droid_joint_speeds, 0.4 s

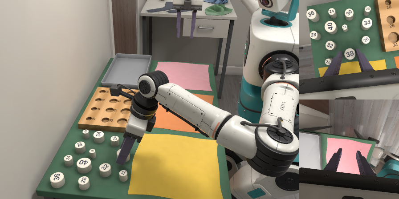R joints 122 53 -98 104 -63 99 -48, 414 -236 998, -1 9 -100, -98 -18 0, 50. L joints 80 86 -72 111 -99 81 35, 453 456 876, 33 6 -94, 17 -99 0, 48. Torso joints 255. Base. Camera 200 1015 1468, 25 -80 -55, -95 -30 0

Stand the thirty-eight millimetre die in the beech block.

[0.00, 0.00, 0.00, 0.00, 0.00, 0.00, 0.00, 0.61, 0.00, 0.00, 0.00, 0.00, 0.00, 0.01, 0.00, 0.74, 0.000, 0.000, 0.000, 0.000]
